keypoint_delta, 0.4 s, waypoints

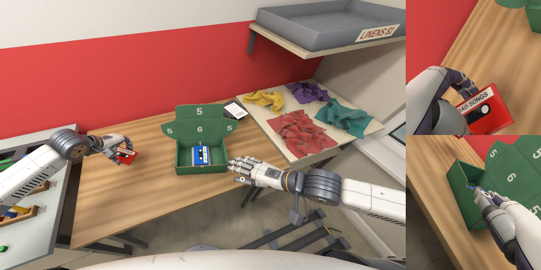R 171 544 224, -16 98 12, -77 -20 61, 29, tips 56 104 74, 27 144 97, 4 153 102, -18 144 98, -40 123 85. L -328 548 357, 0 100 -1, -28 -1 -96, 59, tips 15 -7 124, 24 -81 126, 7 -82 125, -10 -43 56, -22 -42 51. Base. Camera 1379, 0 76 65, 100 0 0

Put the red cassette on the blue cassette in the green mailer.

R500500500503501497496499503t500500500i500500500m500500500r500500500l500500500 L571491492478499528522499472t500485499i500507499m500508499r500500500l500500500 B500500500
